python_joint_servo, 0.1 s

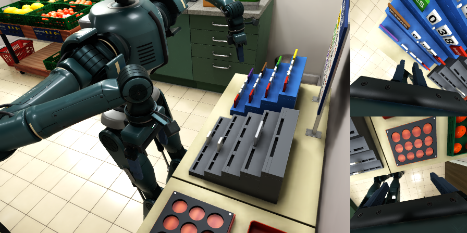R joints 137 89 -123 132 -80 100 -136, 299 -348 283, 0 0 -100, 0 -100 0, 110. L joints 67 97 -76 135 -100 74 -111, 318 370 195, 19 -1 -98, 49 -87 10, 22. Torso joints 474. Base. Camera 589 -691 756, -41 66 -63, 89 45 -10
right.servo_j([2.395, 1.555, -2.155, 2.310, -1.399, 1.739, -2.376])
right.gripper.move(0.110)
left.servo_j([1.174, 1.698, -1.319, 2.354, -1.753, 1.285, -1.930])
left.gripper.move(0.022)
torso.move(0.474)
base.move(0.000, 0.000, 0.000)

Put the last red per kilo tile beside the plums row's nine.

finish()
